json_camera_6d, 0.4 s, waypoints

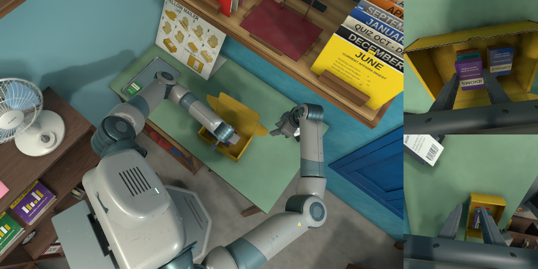R 334 -24 1197, -22 20 96, -57 77 -29, 40. L 143 6 1381, 19 6 98, -82 -54 19, 54. Base. Camera 1369, 0 -35 -94
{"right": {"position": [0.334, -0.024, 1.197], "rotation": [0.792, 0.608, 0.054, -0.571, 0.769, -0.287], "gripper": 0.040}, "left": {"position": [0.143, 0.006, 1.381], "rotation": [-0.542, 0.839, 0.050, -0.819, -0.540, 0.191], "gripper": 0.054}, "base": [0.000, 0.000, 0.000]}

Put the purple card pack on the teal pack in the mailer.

{"right": {"position": [0.334, -0.024, 1.197], "rotation": [0.792, 0.608, 0.054, -0.571, 0.769, -0.287], "gripper": 0.040}, "left": {"position": [0.142, 0.012, 1.396], "rotation": [-0.542, 0.839, 0.053, -0.818, -0.541, 0.195], "gripper": 0.068}, "base": [0.000, 0.000, 0.000]}
